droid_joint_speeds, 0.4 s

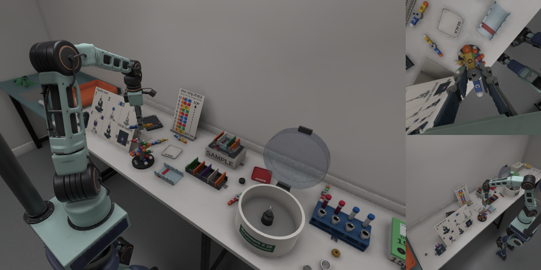R joints -52 18 -30 101 10 63 58, 439 205 1088, 0 -1 -100, -63 -77 1, 27. Torso joints 389. Base. Camera -128 -575 1687, 66 47 -58, 59 -81 2

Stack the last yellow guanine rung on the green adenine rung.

[0.00, 0.02, 0.01, 0.00, 0.01, -0.02, 0.00, 0.86, 0.000, 0.000, 0.000, 0.000]
